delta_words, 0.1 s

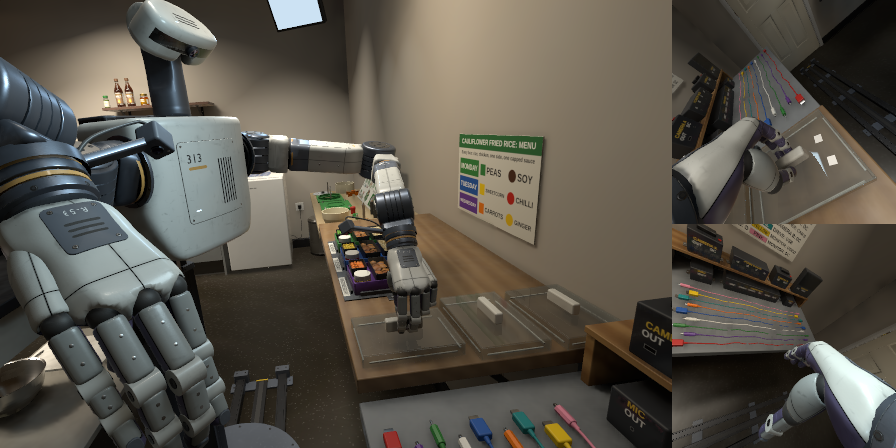R -141 170 214, 0 100 0, 83 0 -55, 96, tips 15 -12 123, 21 106 124, 4 106 125, -13 107 122, -28 104 102. L 102 359 579, 0 100 -1, -11 1 99, 13, tips 15 -31 124, 24 -59 126, 6 -59 125, -10 -41 66, -22 -39 60. Base. Camera 400, -2 27 96, 100 7 0

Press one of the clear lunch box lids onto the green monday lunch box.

L right 0 close 13t502482494i498508497m499506497r500500498l501500497
